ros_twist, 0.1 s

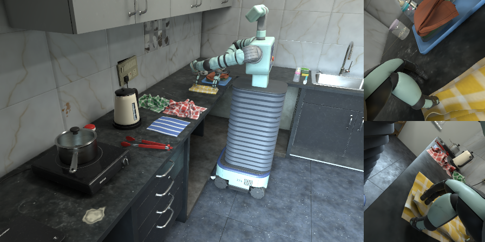R 342 -81 849, 0 11 -99, 14 98 10, 39, tips 12 13 104, 18 65 105, 3 66 105. L 521 -101 847, 0 4 -100, -19 98 3, 39, tips 13 -14 105, 18 -66 105, 3 -65 105. Base. Camera -186 2037 1597, 33 -83 -45, -93 -38 2

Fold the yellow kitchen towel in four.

right_twist: {linear: {x: -0.003, y: -0.050, z: 0.003}, angular: {x: -0.06, y: 0.02, z: 0.00}}
right_gripper: {position: 0.039}
right_thumb: {thumb_x: 0.000, thumb_y: 0.000, thumb_z: 0.000}
right_index: {index_x: 0.000, index_y: 0.000, index_z: 0.000}
right_middle: {middle_x: 0.000, middle_y: 0.000, middle_z: 0.000}
left_twist: {linear: {x: 0.007, y: -0.046, z: 0.001}, angular: {x: -0.04, y: 0.00, z: 0.01}}
left_gripper: {position: 0.040}
left_thumb: {thumb_x: 0.000, thumb_y: 0.000, thumb_z: 0.000}
left_index: {index_x: 0.000, index_y: 0.000, index_z: 0.000}
left_middle: {middle_x: 0.000, middle_y: 0.000, middle_z: 0.000}
cmd_vel: {linear: {x: 0.000, y: 0.000}, angular: {z: 0.00}}
